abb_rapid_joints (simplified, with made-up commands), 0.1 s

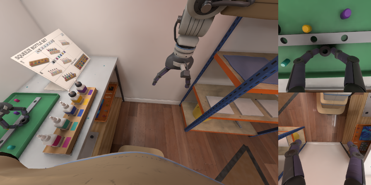R joints 121 5 -103 84 -84 31 77, 397 -100 1067, 0 0 -100, 0 100 0, 126, tips 0 -74 146, 0 74 147. L joints 111 44 123 76 46 24 -31, 219 686 861, 0 0 -100, 100 8 0, 30, tips 0 25 145, 0 -22 146. Torso joints 513. Base. Camera 95 11 1376, 61 7 -79, 11 -99 0
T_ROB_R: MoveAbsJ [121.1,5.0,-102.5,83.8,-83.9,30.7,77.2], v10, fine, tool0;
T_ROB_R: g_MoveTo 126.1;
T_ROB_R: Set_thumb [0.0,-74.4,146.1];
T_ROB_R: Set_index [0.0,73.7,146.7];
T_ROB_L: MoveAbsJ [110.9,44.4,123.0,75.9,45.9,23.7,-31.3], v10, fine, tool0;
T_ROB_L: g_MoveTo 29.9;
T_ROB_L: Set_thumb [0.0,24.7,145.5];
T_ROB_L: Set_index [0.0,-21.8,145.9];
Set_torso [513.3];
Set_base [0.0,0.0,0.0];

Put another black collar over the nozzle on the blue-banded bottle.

T_ROB_R: Set_index [0.0,73.6,146.8];
T_ROB_L: MoveAbsJ [112.2,43.8,122.0,76.8,46.1,24.1,-30.8], v60, fine, tool0;
T_ROB_L: g_MoveTo 13.5;
T_ROB_L: Set_thumb [0.0,11.3,141.8];
T_ROB_L: Set_index [0.0,-3.3,140.2];
Set_base [-0.1,0.1,0.0];
